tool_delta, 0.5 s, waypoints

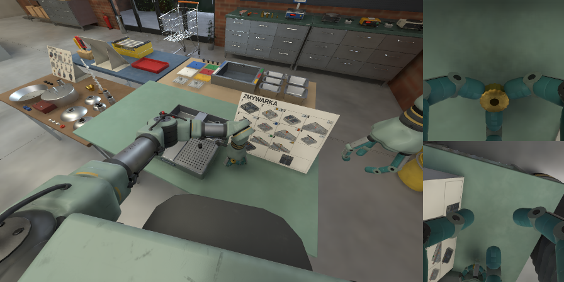R 448 368 226, 0 100 0, -66 0 -75, 48, tips 0 -32 147, 28 16 147, -28 16 147. L 110 627 367, 0 100 1, -10 -1 99, 21, tips 0 20 132, 16 -9 132, -15 -8 132. Base. Camera 654, 0 78 63, 100 0 0

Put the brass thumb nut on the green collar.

R500500500500500500501t500500500i500500500m499499500 L552546382500500460485t500496498i494503497m506503497 B500500500
